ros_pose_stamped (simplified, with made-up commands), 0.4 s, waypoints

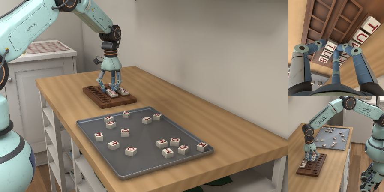R 514 354 925, -1 0 -100, 100 -2 -1, 25, tips 0 -39 147, 9 6 146, -10 6 147. Base. Camera 1 -952 1377, 43 84 -33, 89 -46 -1
pose: {position: {x: 0.5140, y: 0.3543, z: 0.9251}, orientation: {x: -0.715, y: -0.699, z: 0.002, w: 0.002}}
gripper: {position: 0.0248}
thumb: {thumb_x: 0.0000, thumb_y: -0.0386, thumb_z: 0.1467}
index: {index_x: 0.0092, index_y: 0.0058, index_z: 0.1461}
middle: {middle_x: -0.0099, middle_y: 0.0062, middle_z: 0.1465}
base: {forward: 0.0000, left: 0.0000, turn_left: 0.000}

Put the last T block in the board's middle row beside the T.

pose: {position: {x: 0.5139, y: 0.3543, z: 0.9256}, orientation: {x: -0.715, y: -0.699, z: 0.002, w: 0.002}}
gripper: {position: 0.0321}
thumb: {thumb_x: 0.0000, thumb_y: -0.0404, thumb_z: 0.1467}
index: {index_x: 0.0131, index_y: 0.0083, index_z: 0.1462}
middle: {middle_x: -0.0128, middle_y: 0.0082, middle_z: 0.1465}
base: {forward: 0.0003, left: 0.0001, turn_left: 0.000}
